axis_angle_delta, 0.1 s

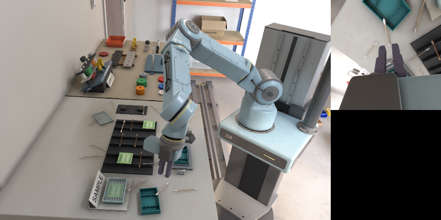R 627 -18 69, 23 5 -97, 23 -97 0, 12. Camera 1060 328 639, -64 -54 -54, -67 74 5

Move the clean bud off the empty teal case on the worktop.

position: 0.4 0.0 0.1; rotation: 0.10 -0.47 -0.87 1.0
